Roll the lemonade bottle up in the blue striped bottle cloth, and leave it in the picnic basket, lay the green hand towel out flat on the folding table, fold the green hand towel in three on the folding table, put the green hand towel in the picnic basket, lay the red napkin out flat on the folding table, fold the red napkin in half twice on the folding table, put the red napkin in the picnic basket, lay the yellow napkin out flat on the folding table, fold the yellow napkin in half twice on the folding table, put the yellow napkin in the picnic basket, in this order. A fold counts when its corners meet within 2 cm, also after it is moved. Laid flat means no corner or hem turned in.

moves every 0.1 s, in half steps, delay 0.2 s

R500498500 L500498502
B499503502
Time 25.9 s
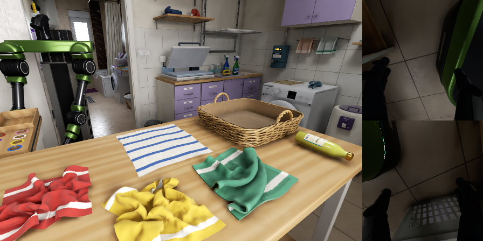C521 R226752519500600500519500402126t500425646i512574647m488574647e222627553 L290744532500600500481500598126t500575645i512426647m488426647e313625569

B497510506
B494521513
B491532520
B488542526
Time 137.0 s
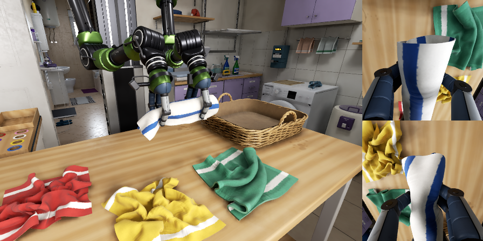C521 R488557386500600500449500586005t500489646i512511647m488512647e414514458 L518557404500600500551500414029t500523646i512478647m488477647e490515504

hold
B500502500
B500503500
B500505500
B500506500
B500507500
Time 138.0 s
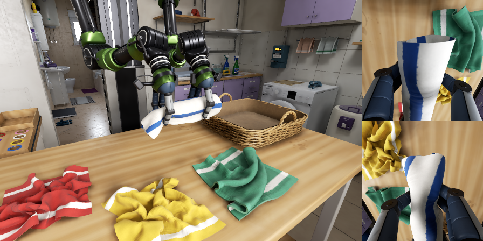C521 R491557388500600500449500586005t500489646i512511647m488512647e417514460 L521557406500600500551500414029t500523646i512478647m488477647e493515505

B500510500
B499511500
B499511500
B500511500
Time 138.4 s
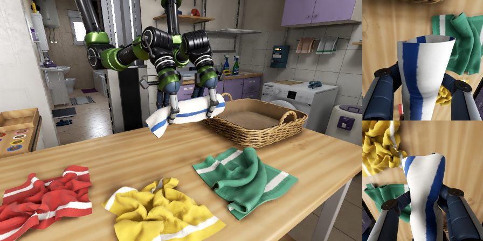C521 R494557390500600500449500586005t500489646i512511647m488512647e421514462 L524557408500600500551500414029t500523646i512478647m488477647e496515507

B500510500
B500509500
B500508500
B500508500
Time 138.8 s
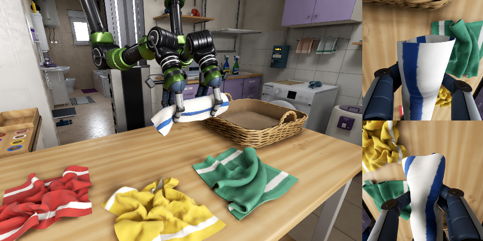C521 R498557393500600500449500586005t500489646i512511647m488512647e424514464 L528557411500600500551500414029t500523646i512478647m488477647e500515510

B500507500
B500505500
B500504500
hold
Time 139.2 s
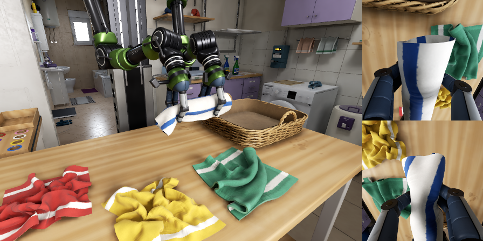C521 R501557394500600500449500586005t500489646i512511647m488512647e427514466 L531557412500600500551500414029t500523646i512478647m488477647e503515512

hold
B500501500
B500502500
B500503500
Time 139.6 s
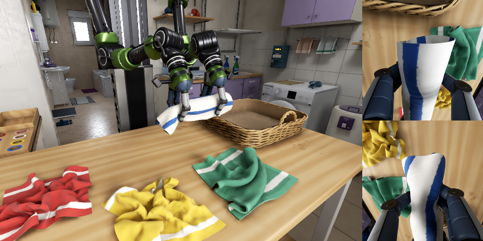C521 R502557395499600500449500586005t500489646i512511647m488512647e428514467 L532557413500600500551500414029t500523646i512478647m488477647e504515512

B500504500
B500506500
B500508500
B500508500
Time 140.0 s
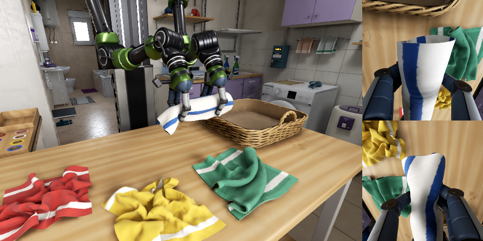C521 R503557396500600500449500586005t500489646i512511647m488512647e429514467 L533557414500600500551500414029t500523646i512478647m488477647e505515513

B500509500
B500510500
B500510500
B500510500
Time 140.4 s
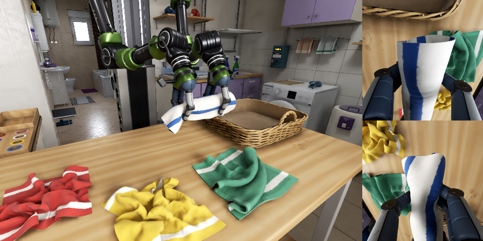C521 R506557397500600500449500586005t500489646i512511647m488512647e432514469 L536557415500600500551500414029t500523646i512478647m488477647e508515515

B499511500
B499511500
B500510500
B500510500
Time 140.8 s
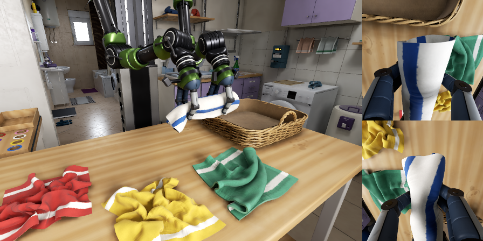C521 R509557400500600500449500586005t500489646i512511647m488512647e436514471 L540557418500600500551500414029t500523646i512478647m488477647e512515517

B500510500
B500509500
B500507500
B500506500
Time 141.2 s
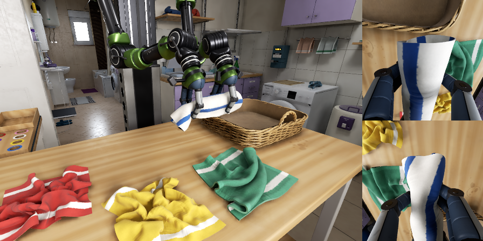C521 R513557402499600500449500586005t500489646i512511647m488512647e440514474 L543557420500600500551500414029t500523646i512478647m488477647e515515519

B500505500
B500504500
B500503500
hold
